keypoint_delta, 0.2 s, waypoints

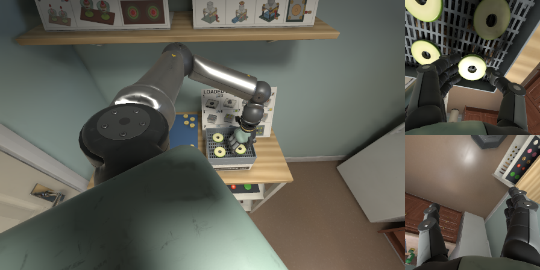R 512 325 -74, 0 100 0, -53 0 85, 126, tips 0 -75 145, 23 74 147, 0 74 147, -23 74 147. L 181 634 414, -1 100 0, 98 1 22, 52, tips 0 35 145, 23 -30 147, 0 -35 147, -23 -30 147. Base. Head 58 52. Camera 784, 0 79 61, 100 0 0

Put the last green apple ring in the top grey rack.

R500500500499499500499499500 L507515498487499498517500505t500497500i500500500m500504500r500500500 B500500500
